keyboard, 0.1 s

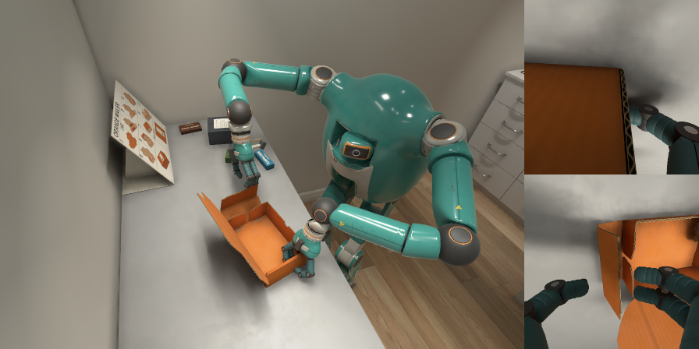R -47 689 715, 5 97 -23, 53 -22 -82, 45, tips 0 -32 129, 12 30 130, -12 30 131. L 106 828 478, -30 93 -20, 55 0 -84, 5, tips 0 13 127, 12 -9 125, -12 -8 128. Base. Camera 831, 1 68 74, 100 -2 0

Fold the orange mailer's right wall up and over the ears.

R> a7 f20 w10 k2 l2 x1 L> x5
